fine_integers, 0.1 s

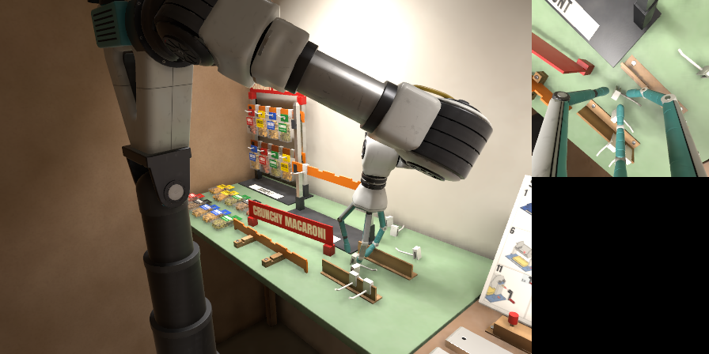R 443 -170 38, -4 15 -99, 18 -97 -16, 35, tips 0 -31 200, 17 10 200, -17 10 200. Base. Camera -286 -738 572, 58 75 -32, 78 -63 -6
44290,-16996,3793,-29711,-2770,354,3458,0,-3141,19954,1728,1009,19969,-1695,993,19989,0,0,0

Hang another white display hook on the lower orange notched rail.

44181,-16697,2471,-29708,-2754,320,3442,0,-3189,19935,1814,1083,19961,-1709,989,19984,-3,-4,0
